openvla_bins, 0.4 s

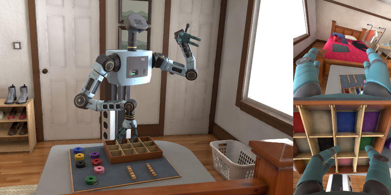R -110 260 1592, -6 97 24, -94 2 -33, 58, tips 19 -11 131, 19 63 132, -19 77 124, -19 -28 131. L 261 -360 1609, 12 36 -92, -96 -21 -20, 112, tips 19 66 131, 19 -66 131, -19 -66 131, -19 66 131. Base. Camera 739, 4 -97 -24

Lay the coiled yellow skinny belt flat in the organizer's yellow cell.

65 129 110 128 128 128 141 128 128 128 128 129 128 128 131 126 128 128 128 127 128 128 128 128 128 255 128 128 128 128 128 128 128 128 128 128 128 128 128 128 128
